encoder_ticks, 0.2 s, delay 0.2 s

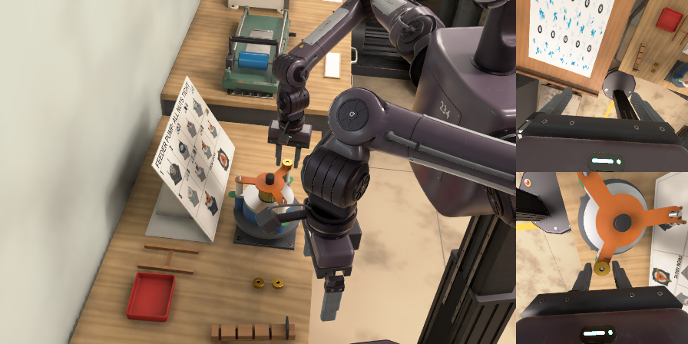R joints 40 87 -72 116 -62 -16 -136, 314 -384 185, 0 0 -100, 95 -32 0, 38. L joints 161 48 -142 112 -84 40 135, 415 297 541, 0 0 -100, 0 -100 0, 110. Torso joints 924. Base. Camera 611 836 1245, -13 -74 -66, -99 14 4
2509,3034,1228,3369,1342,1869,497,38,3881,2598,430,3325,1088,2508,3585,110,924,0,0,2048

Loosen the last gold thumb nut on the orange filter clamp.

2485,3034,1251,3367,1342,1871,1058,38,3881,2598,430,3325,1088,2508,3585,110,924,0,0,2048
